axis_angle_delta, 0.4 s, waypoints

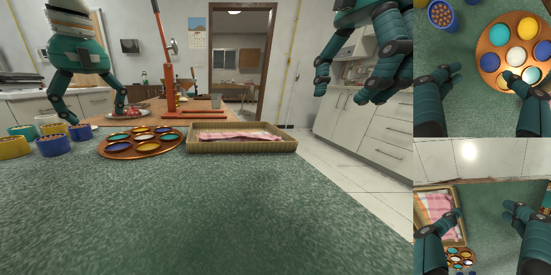R 424 -218 168, 0 0 -100, -100 0 0, 71, tips 0 -45 145, 12 44 146, -12 44 147. L 513 254 113, 17 15 -97, 71 -71 1, 71, tips 0 45 145, 12 -44 147, -12 -43 146. Base. Head 0 22. Camera 190 -1 181, 93 0 -38, 0 -100 0

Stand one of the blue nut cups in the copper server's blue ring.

right position: 0.0 0.1 0.0; rotation: -0.98 0.08 0.19 0.1; gripper: 7.2; thumb: 0.0 0.0 0.0; index: 0.0 0.0 0.0; middle: 0.0 0.0 0.0
left position: 0.0 0.0 0.0; rotation: -1.00 0.07 0.00 0.1; gripper: 7.2; thumb: 0.0 -0.1 0.0; middle: 0.0 0.0 0.0
base: 0.5 6.0 0.1
head: 0.1 -0.1
